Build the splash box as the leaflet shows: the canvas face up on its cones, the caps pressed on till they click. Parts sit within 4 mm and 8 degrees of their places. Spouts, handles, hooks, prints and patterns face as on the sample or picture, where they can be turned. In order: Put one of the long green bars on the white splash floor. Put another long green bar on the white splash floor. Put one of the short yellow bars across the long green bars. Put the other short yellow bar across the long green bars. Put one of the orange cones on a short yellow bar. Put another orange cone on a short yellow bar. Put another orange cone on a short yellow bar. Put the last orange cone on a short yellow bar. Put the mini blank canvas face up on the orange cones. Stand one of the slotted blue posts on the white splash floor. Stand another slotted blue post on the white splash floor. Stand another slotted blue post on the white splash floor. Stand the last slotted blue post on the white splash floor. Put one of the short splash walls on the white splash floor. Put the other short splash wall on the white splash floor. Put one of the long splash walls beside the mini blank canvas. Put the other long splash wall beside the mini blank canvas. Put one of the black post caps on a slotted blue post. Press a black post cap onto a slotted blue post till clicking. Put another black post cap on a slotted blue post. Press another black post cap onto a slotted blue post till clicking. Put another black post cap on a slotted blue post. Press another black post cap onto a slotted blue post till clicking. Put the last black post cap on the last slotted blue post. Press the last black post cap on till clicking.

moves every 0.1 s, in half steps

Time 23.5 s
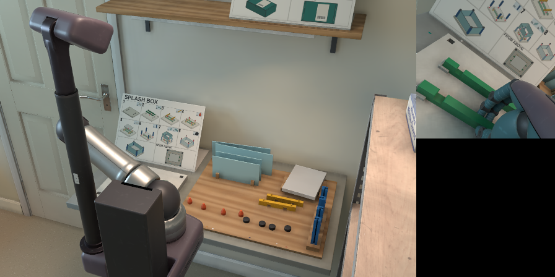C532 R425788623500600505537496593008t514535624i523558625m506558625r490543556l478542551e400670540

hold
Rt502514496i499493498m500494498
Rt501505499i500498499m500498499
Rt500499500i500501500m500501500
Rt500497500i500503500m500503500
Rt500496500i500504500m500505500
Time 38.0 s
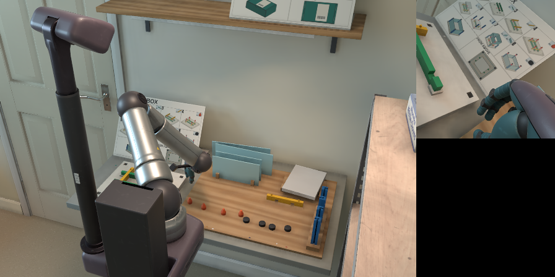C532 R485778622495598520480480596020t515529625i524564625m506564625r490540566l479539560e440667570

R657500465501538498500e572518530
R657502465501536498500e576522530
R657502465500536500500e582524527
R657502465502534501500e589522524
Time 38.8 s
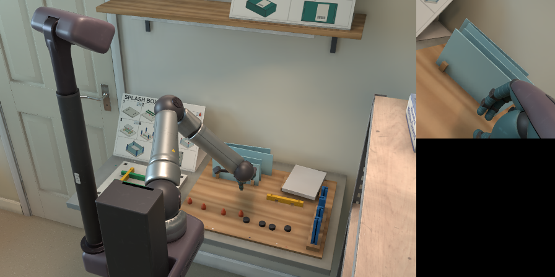C532 R538779612504598520517479596020t515529625i524564625m506564625r490540566l479539560e469675578

R657502465501524498500e604532501
R657504465500522500500e606536496
R648506466500520500500e601538492
R634508470500516500500e594538487
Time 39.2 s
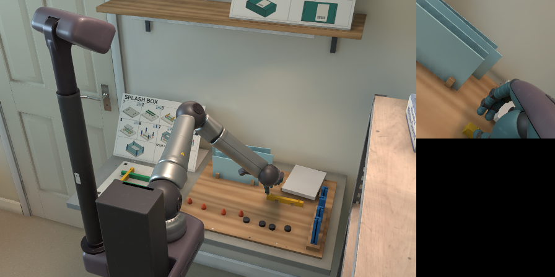C532 R564780606506598520529480593020t515529625i524564625m506564625r490540566l479539560e486680578

R611510476501512498500e577534487
R581514481501508498500e562532488
R552514487
R526508492
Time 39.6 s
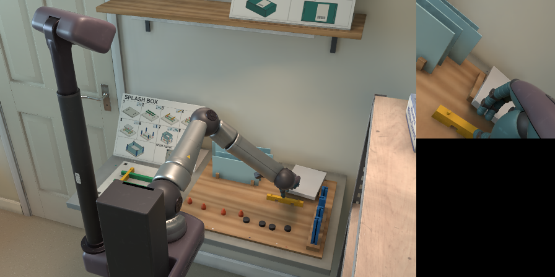C532 R578783603507598519533479592020t515529625i524564625m506564625r490540566l479539560e498685576

hold
hold
hold
R498514499
R498528499
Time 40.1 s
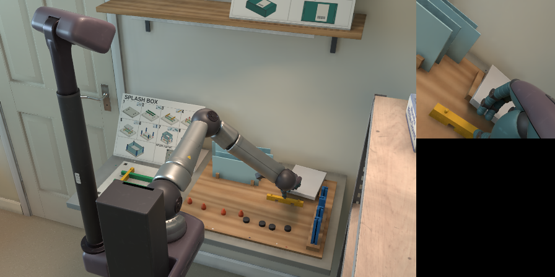C532 R578783603507598519533479592020t515529625i524564625m506564625r490540566l479539560e499686576

R498538499502502501500
R499538497
R499526497
hold
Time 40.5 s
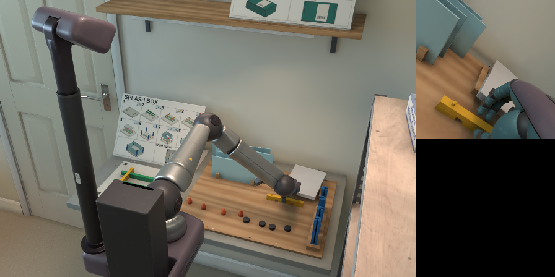C532 R578790603507598520534479592020t515529625i524564625m506564625r490540566l479539560e501690576

R498504499
Rt500505500i500495500m500495500
hold
Rt500505500i499494500m500495500
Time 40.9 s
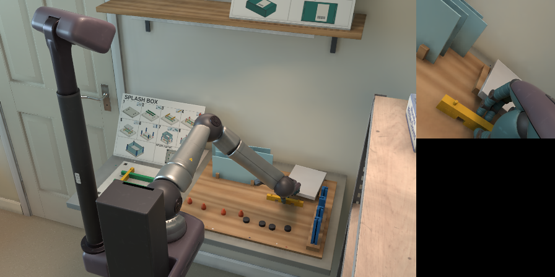C532 R578790603507598520534479592016t515531625i524562626m506562625r490540566l479539560e501691576

Rt500505500i499494500m500495500
Rt500502500i500499500m500499500
Rt501509497i499496498m500497498r500500499l500500499
Rt502517494i499493497m499494497r500500497l500500497
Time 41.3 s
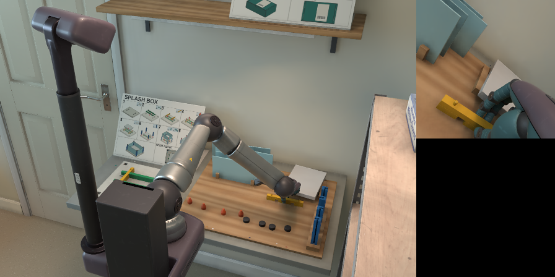C532 R578790603507598520534479592010t515534625i524559626m507559625r490540566l479539560e501691576

Rt502521492i498490496m499491496l501500497
Rr500500497
Ri498489497m500490496r500500497l501501497
hold
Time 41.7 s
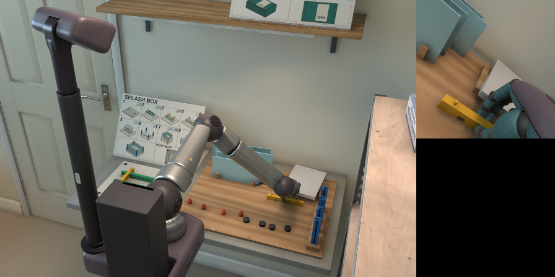C532 R578790603507598520534479592008t515535624i524558625m506559625r490540562l479539556e501691576

Ri498490496r500500497l500500498
Ri498490496r500500497l500500498
hold
hold
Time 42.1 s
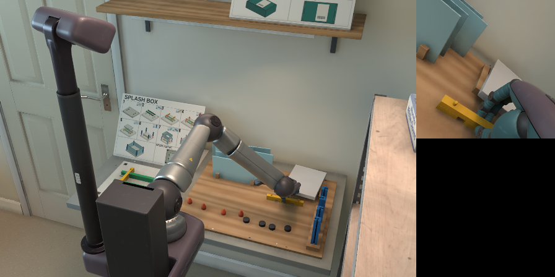C532 R578790603507598520534479592008t515535624i524558625m507558625r490540558l479540553e501691576

R494486498r500501498l500501498
R485476501
R457470506500498500500e458472510
R426472509r499501499l500501499e437468515
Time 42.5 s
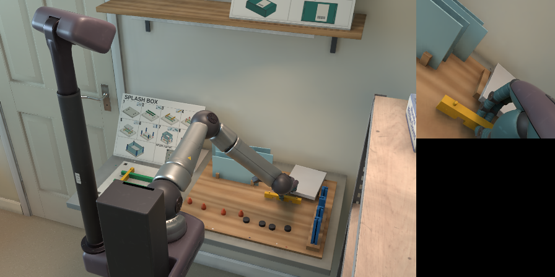C532 R574787604507598520534479592008t515535624i524558625m507558625r491541557l479541551e498688576

R391476514500494500500e415464518
R363478519500490500500e396456516
R346482521498484499500r500502499e392456510
R339484522498478499500e390458505
